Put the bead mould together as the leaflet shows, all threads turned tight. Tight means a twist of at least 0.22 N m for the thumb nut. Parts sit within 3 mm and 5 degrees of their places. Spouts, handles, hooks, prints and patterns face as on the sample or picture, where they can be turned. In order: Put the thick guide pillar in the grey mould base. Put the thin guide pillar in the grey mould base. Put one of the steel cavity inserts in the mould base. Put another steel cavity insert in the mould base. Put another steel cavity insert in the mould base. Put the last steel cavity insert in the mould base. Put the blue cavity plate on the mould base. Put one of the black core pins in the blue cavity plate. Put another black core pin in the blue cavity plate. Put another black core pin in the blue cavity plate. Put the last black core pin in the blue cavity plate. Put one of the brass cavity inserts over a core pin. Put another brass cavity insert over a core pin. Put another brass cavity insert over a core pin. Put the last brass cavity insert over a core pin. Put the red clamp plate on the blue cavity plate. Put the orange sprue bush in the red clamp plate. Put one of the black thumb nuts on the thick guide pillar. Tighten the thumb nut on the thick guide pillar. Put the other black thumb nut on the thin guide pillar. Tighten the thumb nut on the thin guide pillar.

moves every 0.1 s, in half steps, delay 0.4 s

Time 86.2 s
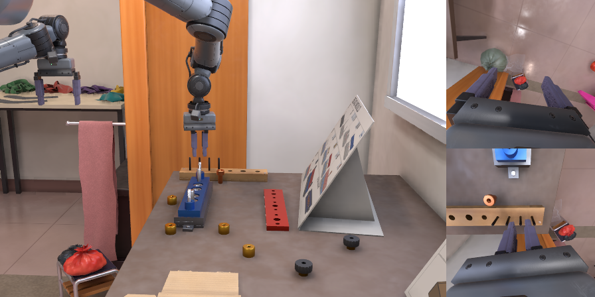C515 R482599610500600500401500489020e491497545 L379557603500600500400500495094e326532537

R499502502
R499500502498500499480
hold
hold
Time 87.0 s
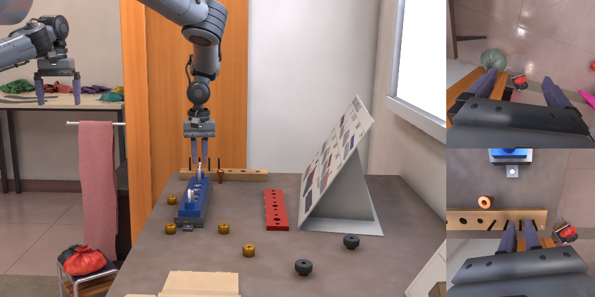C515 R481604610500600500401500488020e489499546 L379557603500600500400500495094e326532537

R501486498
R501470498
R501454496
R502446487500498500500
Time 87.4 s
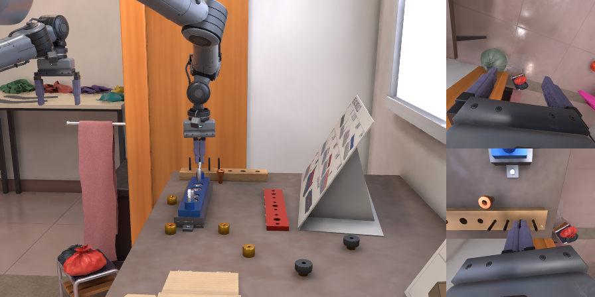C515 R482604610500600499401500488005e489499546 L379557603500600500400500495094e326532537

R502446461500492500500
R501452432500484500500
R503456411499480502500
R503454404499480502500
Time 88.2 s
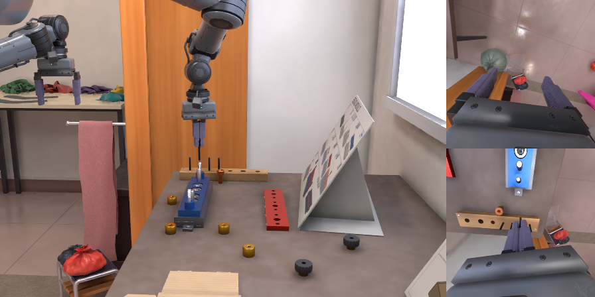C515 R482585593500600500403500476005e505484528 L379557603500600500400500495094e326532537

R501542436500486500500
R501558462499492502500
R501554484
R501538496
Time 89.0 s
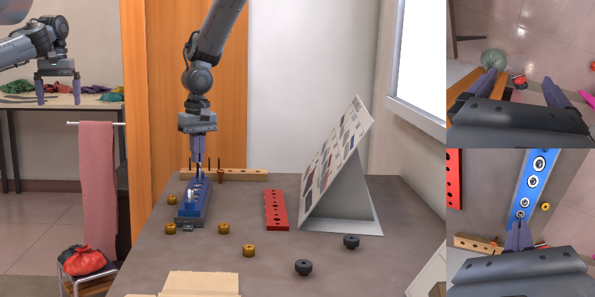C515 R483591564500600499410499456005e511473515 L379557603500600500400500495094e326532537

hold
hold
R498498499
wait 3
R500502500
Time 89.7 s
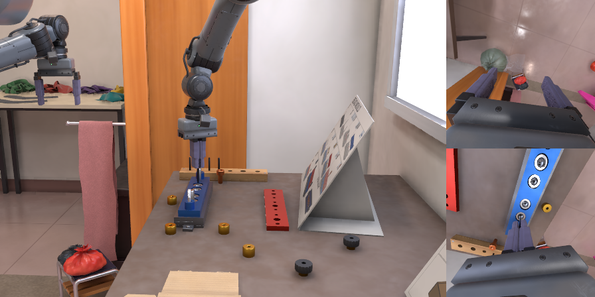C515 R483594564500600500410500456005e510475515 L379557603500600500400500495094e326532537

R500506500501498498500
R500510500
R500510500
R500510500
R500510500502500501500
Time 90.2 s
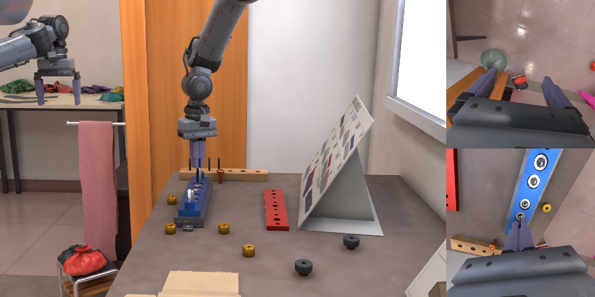C515 R482594563500600500410500455005e510475515 L379557603500600500400500495094e326532537

R500510500
R502510501
R499512502
R499512502
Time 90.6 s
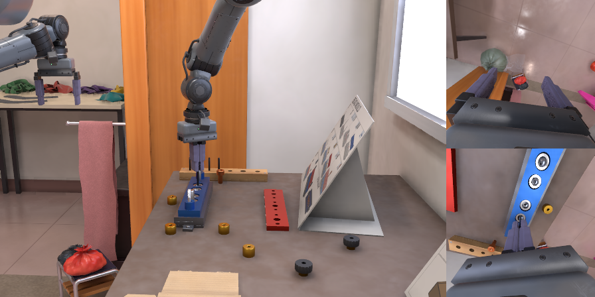C515 R482596563500600500411500455005e510476515 L379557603500600500400500495094e326532537

R500510500
R500510500
R500510500
R500512500
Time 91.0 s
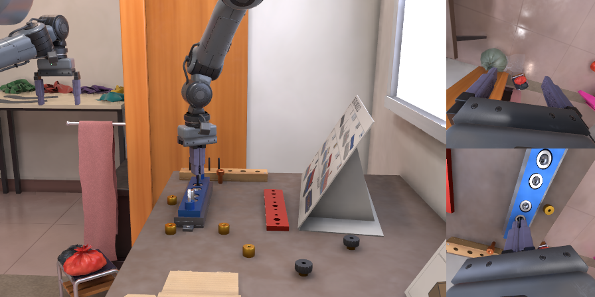C515 R482599563500600500411500455005e510478516 L379557603500600500400500495094e326532537

R501508498
R501504498
R500500500
hold
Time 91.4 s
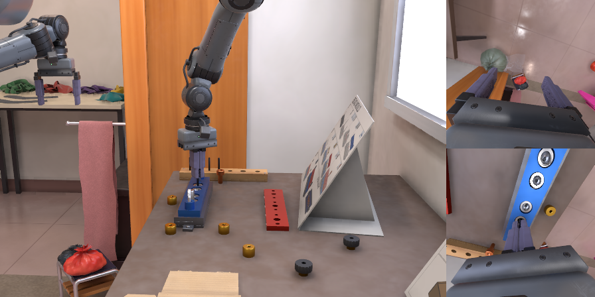C515 R482601564500600501411500455005e509480516 L379557603500600500400500495094e326532537

R500500500
hold
hold
hold
R500500500500500500515
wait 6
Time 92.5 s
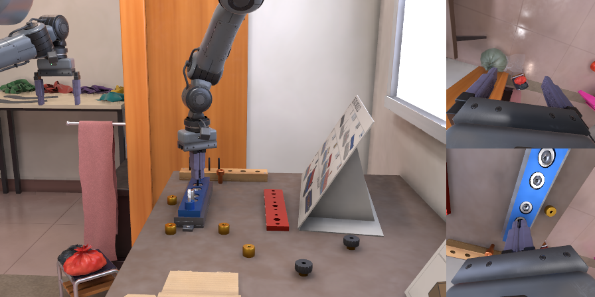C515 R482601564500600501411500455005e509480516 L379557603500600500400500495094e326532537

hold
R501494498
R501484498
R501470503
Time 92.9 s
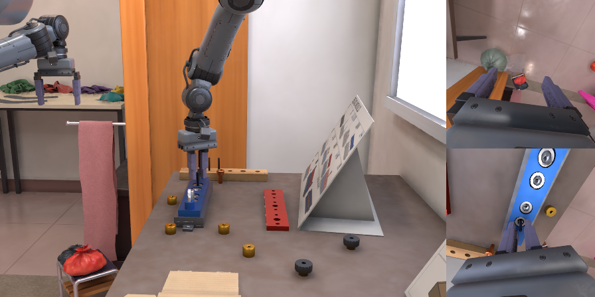C515 R482601564500600501411500455020e509480516 L379557603500600500400500495094e326532537

R497458508500496500500
R497458519500490500500
R495470530498484499500
R490484541498478499500
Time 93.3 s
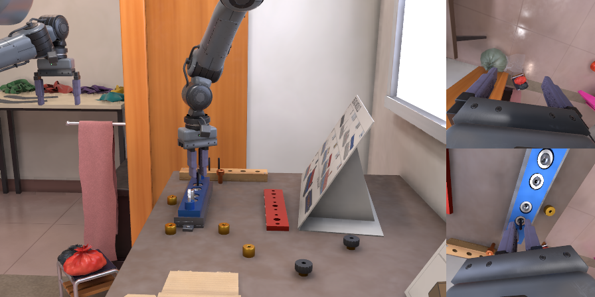C515 R482598563500600501411500455020e510477516 L379557603500600500400500495094e326532537

R488494552500474500500
R490500556500470500500
R490500560500468500500
R489500562500466500500
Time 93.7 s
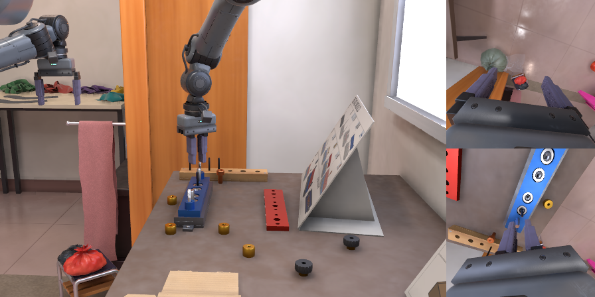C515 R482591568500600500415501447020e510476516 L379557603500600500400500495094e326532537

R489504562500466500500
R487506561500468500500
R487506561500468500500
R489508562500466500500
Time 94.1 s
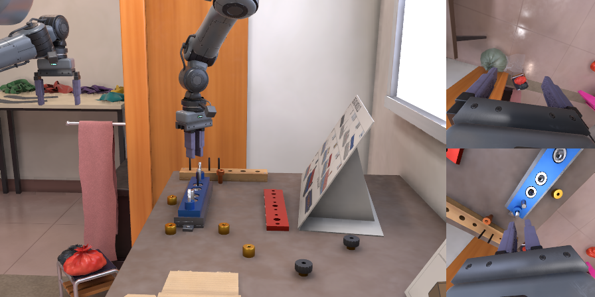C515 R479591581500600500430500428020e507483523 L379557603500600500400500495094e326532537

R489508562501468498500
R488510559501470498500
R490512553500470500500
R492514542500476500500
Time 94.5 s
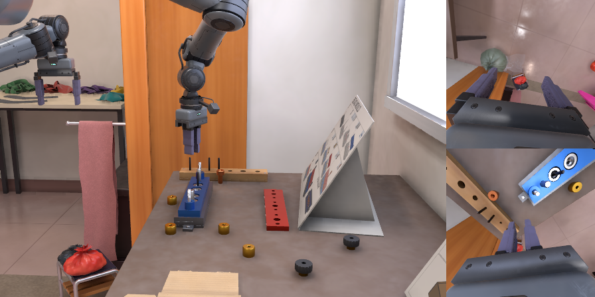C515 R477592595500600500451500413020e501490532 L379557603500600500400500495094e326532537

R497516527501486498500
R500516512501494498500
hold
R500502500500500500500
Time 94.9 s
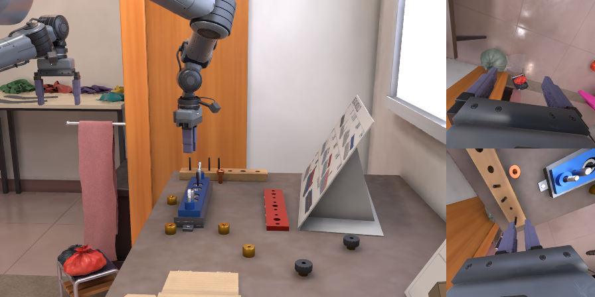C515 R474594607500600500473500404020e494495542 L379557603500600500400500495094e326532537

R500500500
hold
R500502500
R502508501
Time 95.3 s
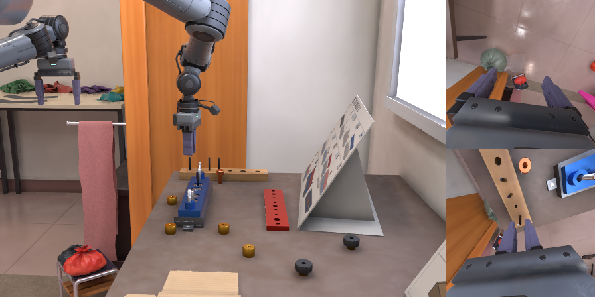C515 R474597610500600500477500403020e491496546 L379557603500600500400500495094e326532537

R501518503
R499526502
R500528500
R501522498
R500512500
R500506500
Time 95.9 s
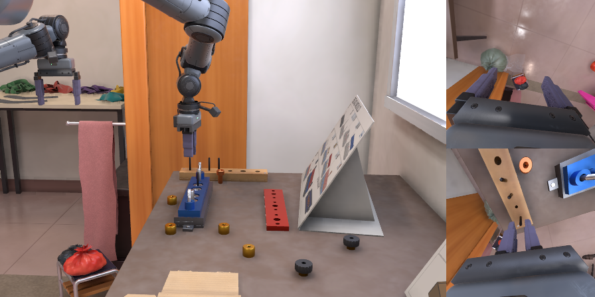C515 R474599610500600500477500403020e490497546 L379557603500600500400500495094e326532537

hold
hold
R500500500500500500480
hold
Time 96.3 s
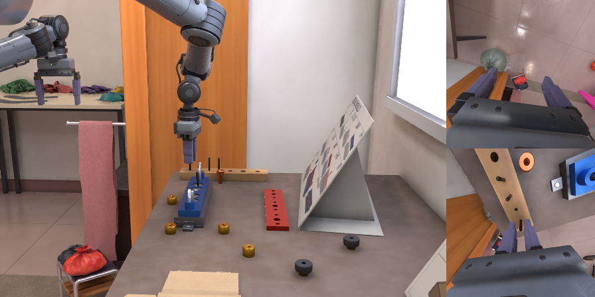C515 R474604610500600500477500403020e488500547 L379557603500600500400500495094e326532537

hold
hold
hold
hold
R500492500
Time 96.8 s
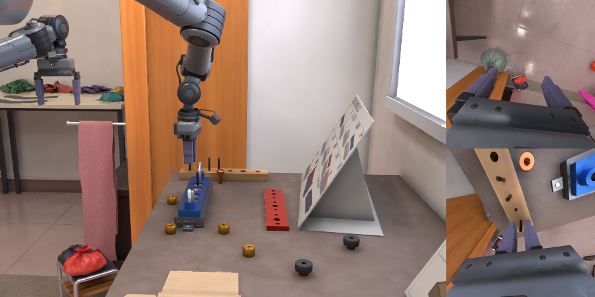C515 R474604610500600500477500403013e488500547 L379557603500600500400500495094e326532537

R500480500
R501466498
R501452496500498500500
R503448485500492500500
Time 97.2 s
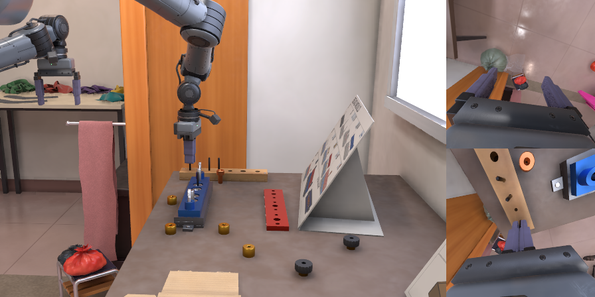C515 R474604610500600500477500403005e488500547 L379557603500600500400500495094e326532537

R508456462500484500500
R510464440499474502500e544460457
R511466428499468502500
R510464426500466500500
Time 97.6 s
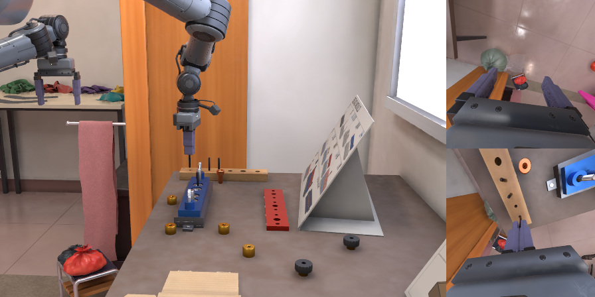C515 R474595609500600501478501402005e491496545 L379557603500600500400500495094e326532537

R511466421498466499500
R512468422499464502500
R511474424499464502500
R511484424500466500500
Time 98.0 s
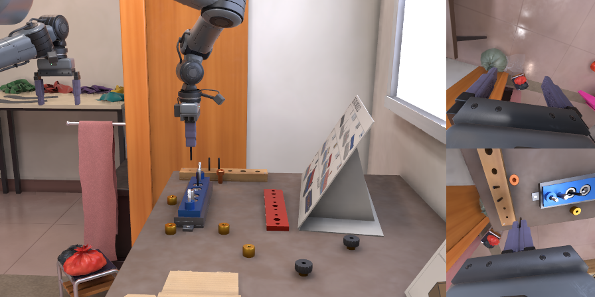C515 R476587596500600501499501400005e500488536 L379557603500600500400500495094e326532537

R511498424500466500500
R511508424499466502500
R511518424499466502500
R511530431500468500500
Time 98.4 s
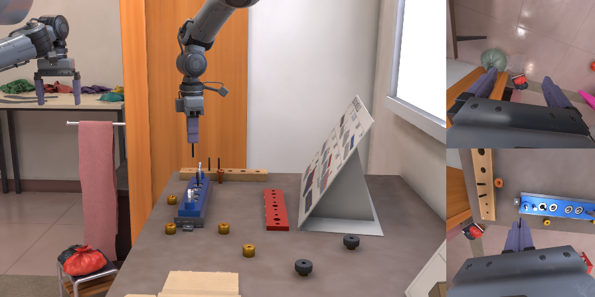C515 R479580579500600500526500403005e508477523 L379557603500600500400500495094e326532537

R510548444500476500500
R507552464500484500500
R502542482500492500500
R502526494501496498500
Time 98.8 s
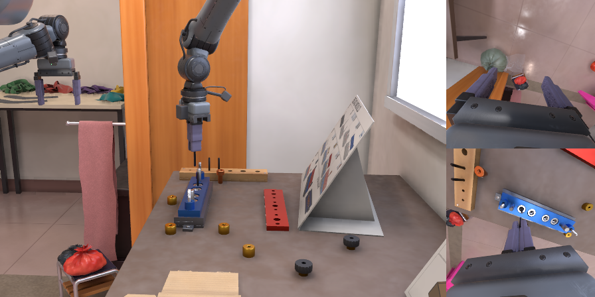C515 R481583562500600500550500414005e511468513 L379557603500600500400500495094e326532537

R501512498
R500504500500500500500
R500500500
hold
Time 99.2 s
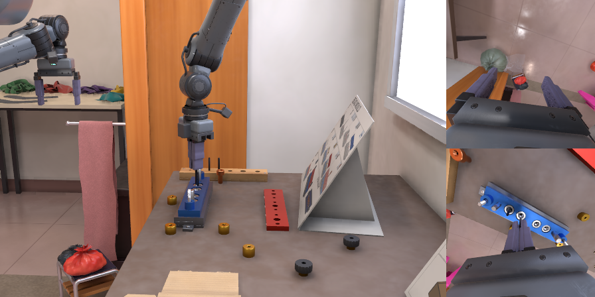C515 R482593555500600500559500419005e511469512 L379557603500600500400500495094e326532537

hold
R497502501
R497506501
R500510500
R500510500500502500500
R500510500
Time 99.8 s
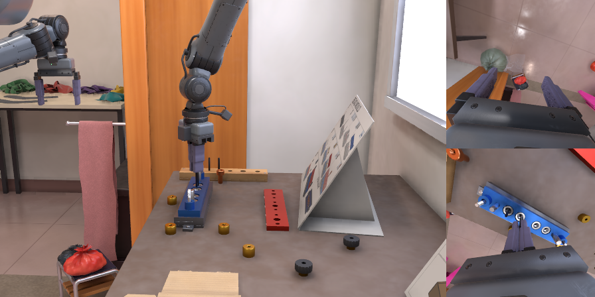C515 R482594555500600500560500420005e511470512 L379557603500600500400500495094e326532537

R500512500
R500512500
R500510500
R500510500
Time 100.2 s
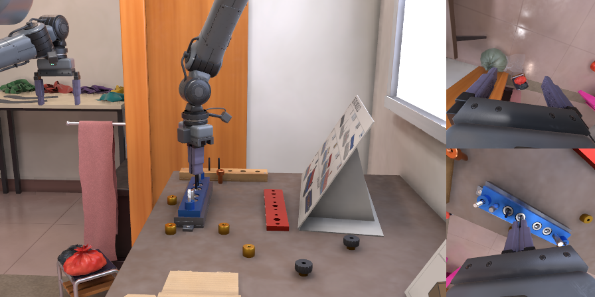C515 R482595555500600500559500419005e511471513 L379557603500600500400500495094e326532537

R500510500
R500510500
R500512500
R500512500
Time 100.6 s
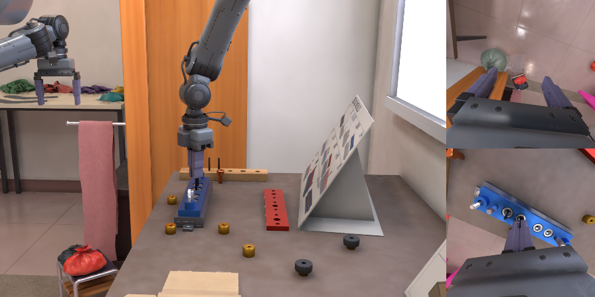C515 R482598555500600500559500419005e511473513 L379557603500600500400500495094e326532537

R500508500
hold
hold
R500500500500500500515
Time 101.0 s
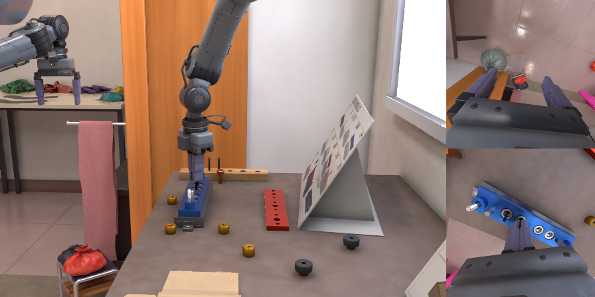C515 R482600555500600500559500419005e510475514 L379557603500600500400500495094e326532537

hold
hold
hold
hold
hold
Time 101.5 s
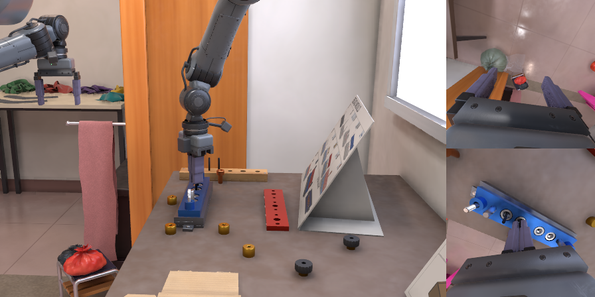C515 R482601555500600500559500419005e510475514 L379557603500600500400500495094e326532537

hold
R500490500
R500476500
R503466507
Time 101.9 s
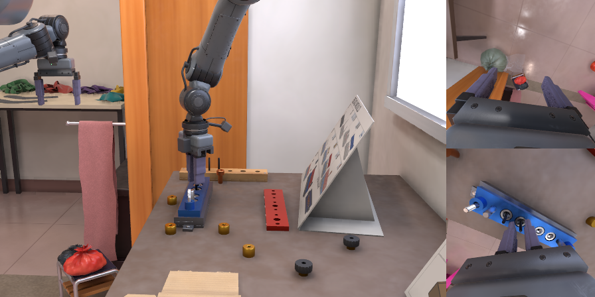C515 R482601555500600500559500419020e510475514 L379557603500600500400500495094e326532537

R502462518
R506466542
R507474569
R510486588
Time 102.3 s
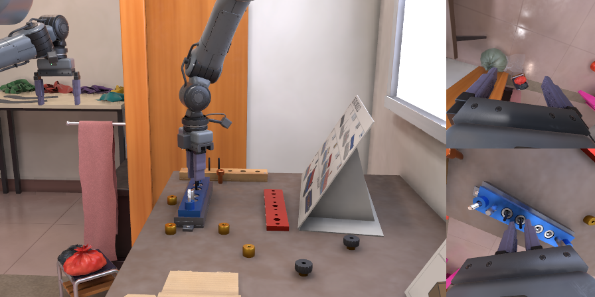C515 R482597555500600500559500419020e511472513 L379557603500600500400500495094e326532537

R512496596
R512500599
R511502600e472540561
R512506599
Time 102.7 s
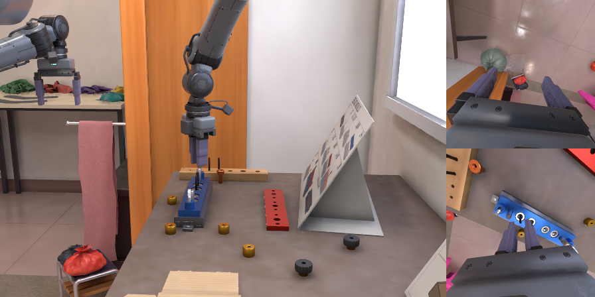C515 R484591566500600500559500419020e511473515 L379557603500600500400500495094e326532537

R512510599500498500500
R511516590
R510518580
R508520553
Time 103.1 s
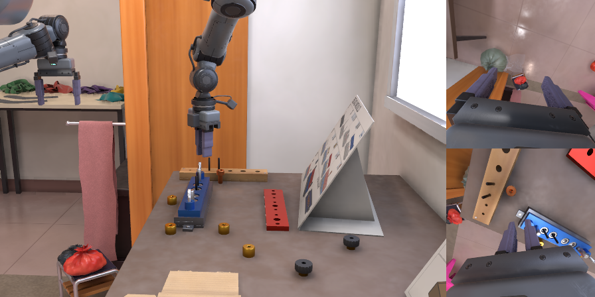C515 R486592588500600500559500419020e506483526 L379557603500600500400500495094e326532537

R504520527
R503514507
R502506501
hold
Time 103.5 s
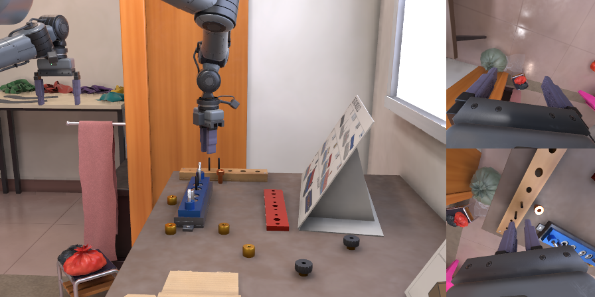C515 R489595607499600499560500420020e496491542 L379557603500600500400500495094e326532537

hold
R500506500
R500512500
R500520500
R499526502
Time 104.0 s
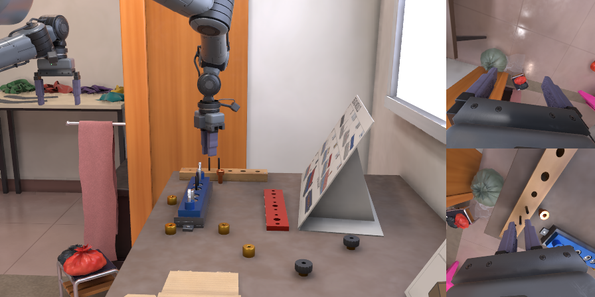C515 R489597609500600500560500420020e493493545 L379557603500600500400500495094e326532537

R500524500
R500516500
hold
R500502500
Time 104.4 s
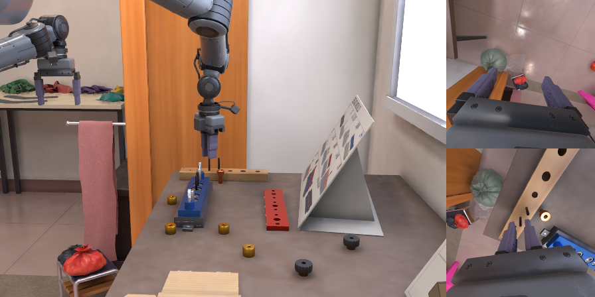C515 R489600609500600500560500420020e492494546 L379557603500600500400500495094e326532537

R500500500500500500480
hold
hold
hold
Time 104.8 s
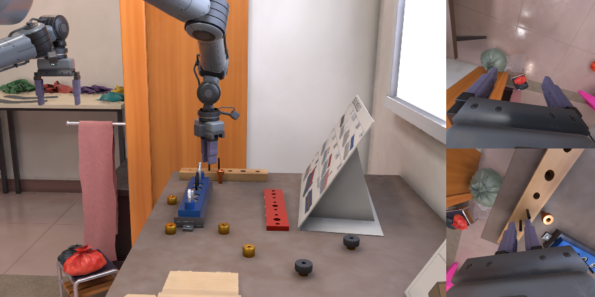C515 R489604609500600500560500420020e490496547 L379557603500600500400500495094e326532537

hold
hold
R500498500
R500488500
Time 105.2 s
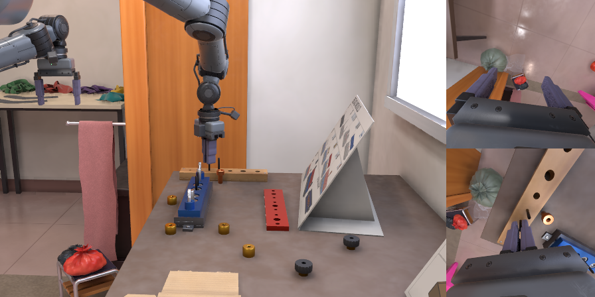C515 R489604609500600500560500420006e490496547 L379557603500600500400500495094e326532537

R500472500
R501456498
R501448491500498500500
R497450467500488500500
R492456442500478500500
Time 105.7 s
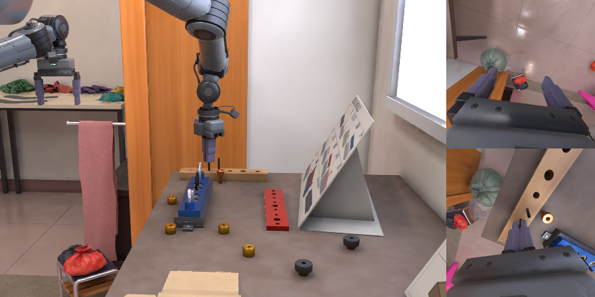C515 R489602609500600500560500420005e491496546 L379557603500600500400500495094e326532537

R491458422499472502500
R490456412499468502500
R491458408499466502500
R491464408499466502500
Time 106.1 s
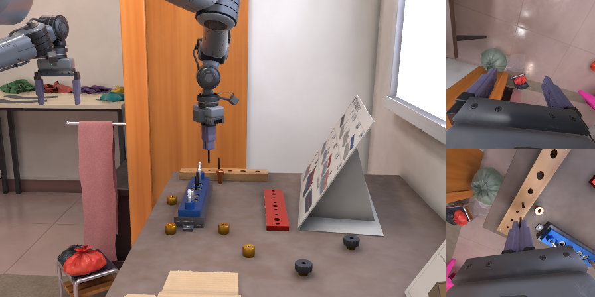C515 R488590602501600500566500425005e499488538 L379557603500600500400500495094e326532537

R489480407499466502500
R489494407500466500500
R489504407500466500500
R489512407499466502500
